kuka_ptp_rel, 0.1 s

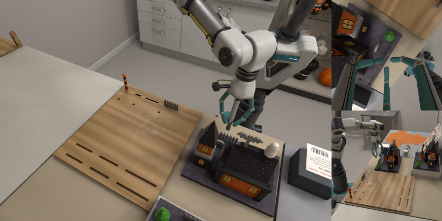R joints -3 134 29 119 -52 71 56, 463 -201 104, 7 3 -100, -97 24 -6, 23, tips 0 -18 199, 16 9 199, -15 9 199. Torso joints 168. Base. Camera 944 -337 651, -66 -14 -74, -22 98 1

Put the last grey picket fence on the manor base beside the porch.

PTP_REL {A1 3.12, A2 -3.89, A3 -1.69, A4 0.49, A5 -1.69, A6 3.44, A7 -0.91}
